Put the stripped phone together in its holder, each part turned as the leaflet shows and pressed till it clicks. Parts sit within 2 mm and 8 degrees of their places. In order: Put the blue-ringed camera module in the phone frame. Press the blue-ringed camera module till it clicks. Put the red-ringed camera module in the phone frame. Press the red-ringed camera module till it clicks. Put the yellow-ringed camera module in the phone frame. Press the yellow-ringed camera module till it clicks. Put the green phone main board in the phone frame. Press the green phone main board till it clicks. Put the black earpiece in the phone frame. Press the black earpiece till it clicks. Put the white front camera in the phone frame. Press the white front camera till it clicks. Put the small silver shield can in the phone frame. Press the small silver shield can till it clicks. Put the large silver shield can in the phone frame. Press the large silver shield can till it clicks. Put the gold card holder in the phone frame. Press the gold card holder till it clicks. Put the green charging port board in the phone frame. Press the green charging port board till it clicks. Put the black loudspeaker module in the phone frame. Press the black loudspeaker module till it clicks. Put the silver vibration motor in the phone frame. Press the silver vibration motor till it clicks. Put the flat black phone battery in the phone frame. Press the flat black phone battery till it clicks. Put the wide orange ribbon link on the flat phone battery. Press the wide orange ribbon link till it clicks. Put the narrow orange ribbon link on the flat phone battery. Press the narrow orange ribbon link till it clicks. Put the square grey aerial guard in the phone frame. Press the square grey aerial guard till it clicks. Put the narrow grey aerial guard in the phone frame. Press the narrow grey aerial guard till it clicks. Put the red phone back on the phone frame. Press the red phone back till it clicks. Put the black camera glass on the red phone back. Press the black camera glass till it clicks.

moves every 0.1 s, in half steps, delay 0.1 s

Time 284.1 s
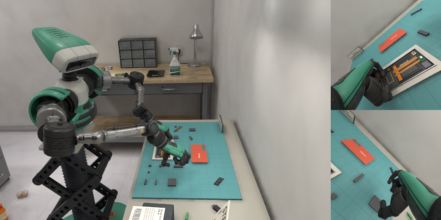C524 R506663479500600500600500510033t515514609i515580610m506544574r490540566l478539559e413596430 L490679556502600500400502506012t517473606i517433608m507457574r490460566l478461560e452616641

L504508501500494502500e506496490
L502508501
L500508500
L500506498502506500500
L498504499502510500500
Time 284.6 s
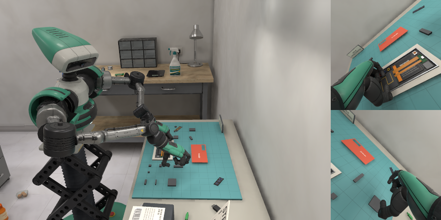C524 R506663480500600500600500510033t515514609i515580610m506544574r490540566l478539559e413596430 L491681556501600500400501503012t517473606i517434607m507457574r490460566l478461560e453615640

L498500500500508500500t501500501
L500494500
L500488500
L500486500
L498490500
